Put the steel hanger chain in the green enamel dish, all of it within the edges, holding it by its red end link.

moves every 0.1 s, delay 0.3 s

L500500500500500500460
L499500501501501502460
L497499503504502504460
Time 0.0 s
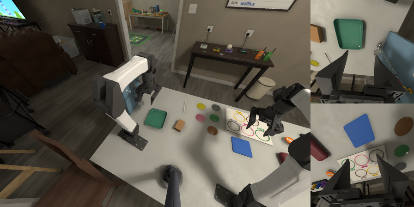C549 R633633316500600500413500550075 L483622359500600499413500550075

L495498505507503507500
L493497507510504510500
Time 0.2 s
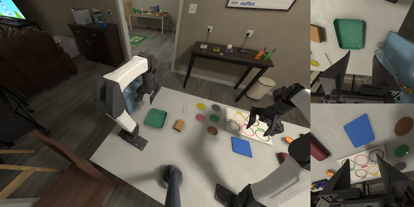C549 R633633316500600500413500550075 L483622359500600499413500550054

L492496509512505513500
L491495509513506514500
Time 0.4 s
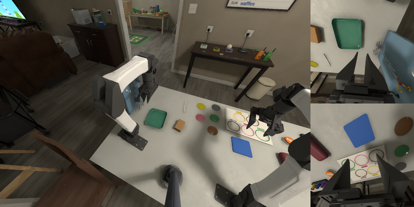C549 R633633316500600500413500550075 L482621360497600502414496551024

L491495509514506515500
L490495509514506515500
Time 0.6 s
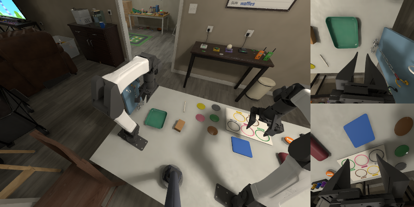C549 R633633316500600500413500550075 L481621361490599509416486553024

L491495510514506515500
L491495510514506515500
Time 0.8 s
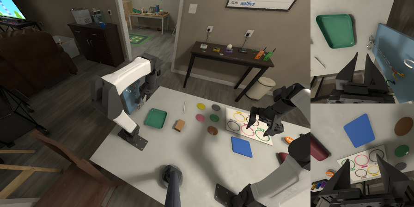C549 R633633316500600500413500550075 L478620363479596520422471555024

L491495510514506515500
L491494509514506515500
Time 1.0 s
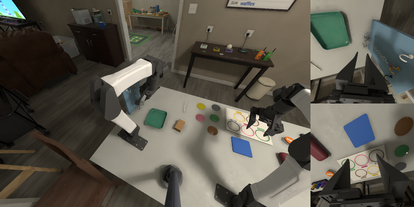C549 R633633316500600500413500550075 L477619364473592527426462555024

L491494509514506515500
L491494509514506515500
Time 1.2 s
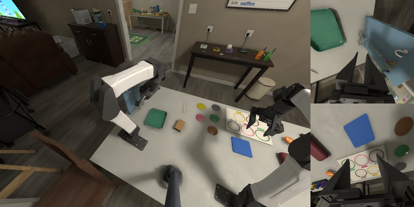C549 R633633316500600500413500550075 L475618366465586537433450554024

L490495509515506515500
L490495510515506515500
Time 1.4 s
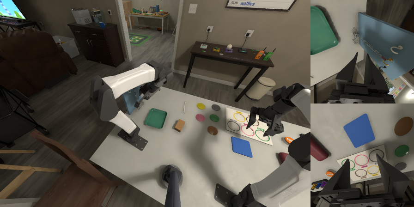C549 R633633316500600500413500550075 L474617368459579546440439552024

L491495509514505514500
L492495509513505514500
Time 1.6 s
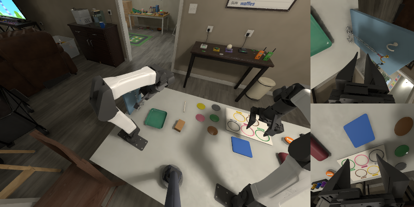C549 R633633316500600500413500550075 L472616370454570554449429549024

L492496508512505512500
L493496506510504511500
